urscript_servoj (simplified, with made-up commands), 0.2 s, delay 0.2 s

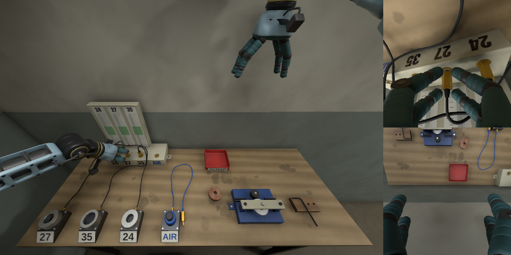R joints 139 13 -132 42 -40 110 109, 532 -203 457, 0 0 -100, 0 100 0, 112, tips 19 -66 131, 19 66 131, -19 66 131, -19 -66 131. L joints 87 81 -102 114 -108 45 109, 514 322 88, 51 -18 -84, 34 94 1, 10, tips 18 14 130, 19 -13 131, -19 -14 131, -19 15 131. Torso joints 721. Base. Camera 138 0 579, 75 -1 -66, -1 -100 0
right: servoj([2.4330, 0.2302, -2.3069, 0.7257, -0.6933, 1.9261, 1.9045])
right: rq_move(0)
right: set_thumb([0.019, -0.066, 0.131])
right: set_index([0.019, 0.066, 0.131])
right: set_middle([-0.019, 0.066, 0.131])
right: set_ring([-0.019, -0.066, 0.131])
left: servoj([1.5124, 1.4148, -1.7750, 1.9955, -1.8842, 0.7920, 1.9110])
left: rq_move(231)
left: set_thumb([0.018, 0.014, 0.130])
left: set_index([0.019, -0.013, 0.131])
left: set_middle([-0.019, -0.014, 0.131])
left: set_ring([-0.019, 0.015, 0.131])
set_torso([0.721])
set_base([0.000, 0.000, 0.0000])

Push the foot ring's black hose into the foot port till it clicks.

right: servoj([2.4334, 0.2310, -2.3069, 0.7272, -0.6932, 1.9254, 1.9050])
left: servoj([1.5132, 1.4110, -1.7735, 1.9934, -1.8828, 0.7945, 1.9121])
left: rq_move(248)
left: set_thumb([0.018, 0.009, 0.131])
left: set_index([0.019, -0.009, 0.131])
left: set_middle([-0.019, -0.011, 0.131])
left: set_ring([-0.019, 0.010, 0.131])
set_base([0.000, 0.000, -0.0001])
